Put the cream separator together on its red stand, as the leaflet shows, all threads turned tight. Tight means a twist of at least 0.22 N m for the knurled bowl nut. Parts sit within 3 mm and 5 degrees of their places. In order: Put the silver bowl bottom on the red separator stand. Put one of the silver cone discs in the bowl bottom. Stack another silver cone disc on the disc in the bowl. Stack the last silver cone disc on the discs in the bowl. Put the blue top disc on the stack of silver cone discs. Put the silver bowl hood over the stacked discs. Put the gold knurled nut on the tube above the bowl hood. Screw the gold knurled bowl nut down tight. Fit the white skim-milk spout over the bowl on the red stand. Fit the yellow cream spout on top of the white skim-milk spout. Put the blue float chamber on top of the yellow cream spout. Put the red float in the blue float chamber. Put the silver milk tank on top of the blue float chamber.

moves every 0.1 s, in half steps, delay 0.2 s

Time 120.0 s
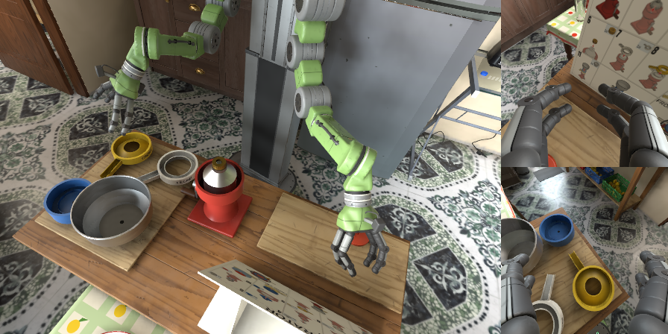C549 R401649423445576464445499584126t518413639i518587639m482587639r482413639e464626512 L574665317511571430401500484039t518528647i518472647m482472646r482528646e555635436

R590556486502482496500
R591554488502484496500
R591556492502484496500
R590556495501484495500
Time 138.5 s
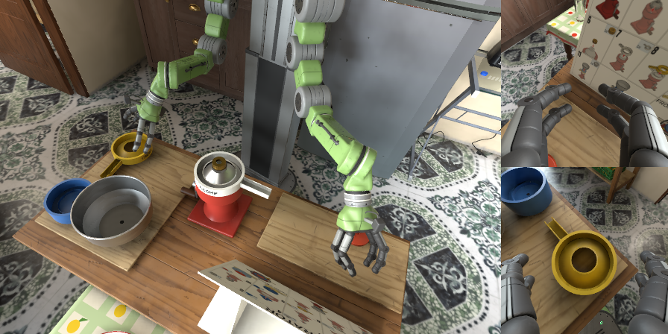C549 R408679436445580474457500590126t519413638i518587639m482587638r482413638e470643523 L574664317511571430401500484039t518528647i518472647m482472646r482528646e555635436

R487536494
R483544494
R485544495501498497500
R488542495
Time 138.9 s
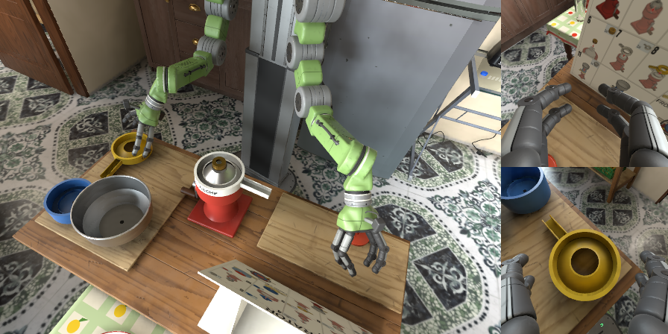C549 R406684435445580474457500590126t519413638i518587639m482587638r482413638e469644522 L574664317511571430401500484039t518528647i518472647m482472646r482528646e555635436

R489536497
R493522500
hold
hold
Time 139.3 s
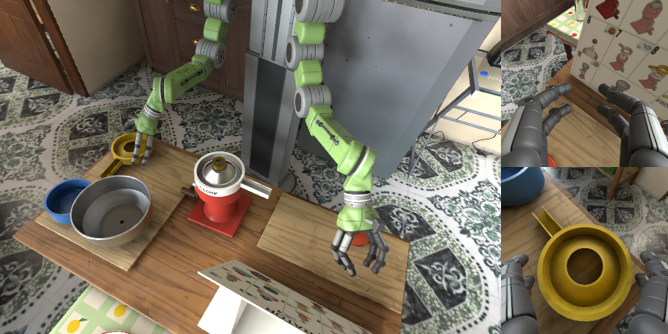C549 R403693434447581474456500590126t519413638i518587639m482587638r482413638e468645520 L574664317511571430401500484039t518528647i518472647m482472646r482528646e555635436

hold
Rt500507504i500494504m500495503r500505503
Rt500512508i500488507m500490507r500510507
Rt500512507i500488507m500489507r500511507
Rt500510504i500488504m500489505r500511505
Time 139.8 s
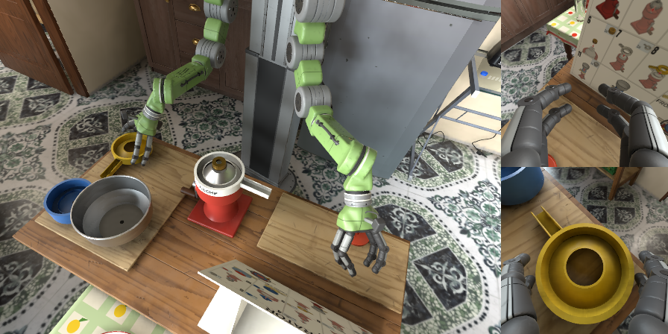C549 R403693434446580474456500590126t519416641i518584641m482584640r482415640e468646520 L574664317511571430401500484039t518528647i518472647m482472646r482528646e555635436

Rt500508501i500490502m500489503r500511503
Rt500498499i500498501m500501500r500505502
Rt500497499i500492503m500493503r500508503
Rt500505502i500480506m500481506r500518506
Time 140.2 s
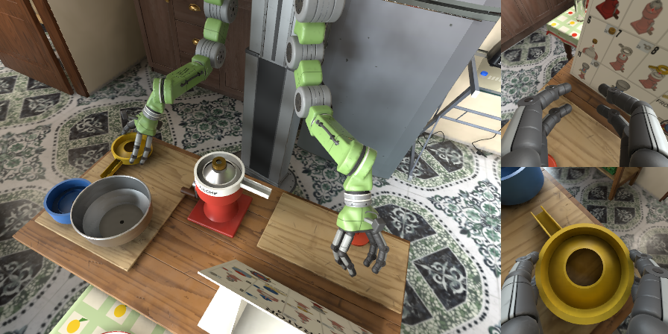C549 R403693434446580474456500590126t519427645i518573645m482573646r482426645e468646520 L574664317511571430401500484039t518528647i518472647m482472646r482528646e555635436

Rt500513504i500469506m500469506r500531506
Rt500515504i500468505m500469505r500534506
Ri500470505m500472505r500535506
Rr500534507
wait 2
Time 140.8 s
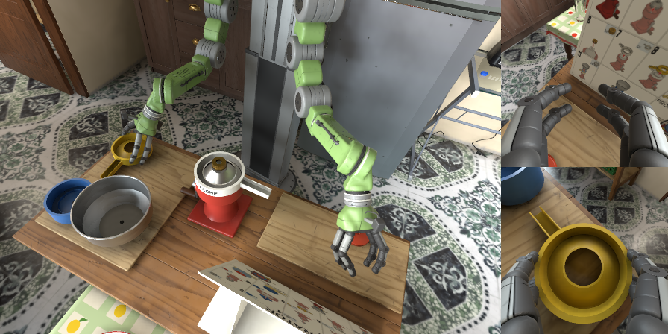C549 R403693434446580474456500590126t519426645i518570647m482570647r482426646e468645520 L574664317511571430401500484039t518528647i518472647m482472646r482528646e555635436

R499490503
R499474503498498501500
R501456502498490501500
R507444500500476500500
R513438499500466500500
R520438498500462500500
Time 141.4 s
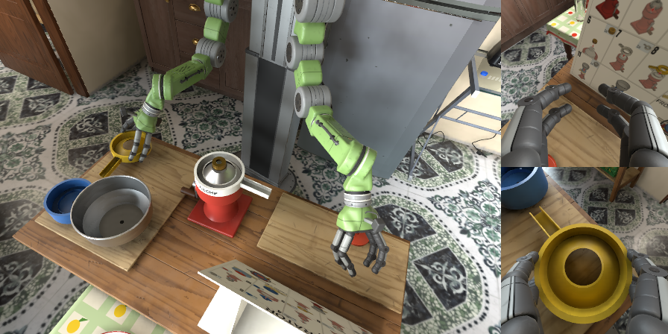C549 R403688434447580472453500589126t519426645i518570647m482570647r482426646e469645521 L574665317511571430401500484039t518528647i518472647m482472646r482528646e555635436

R526438496500462500500
R529440494500462500500
R532444491500462500500
R535446488500462500500
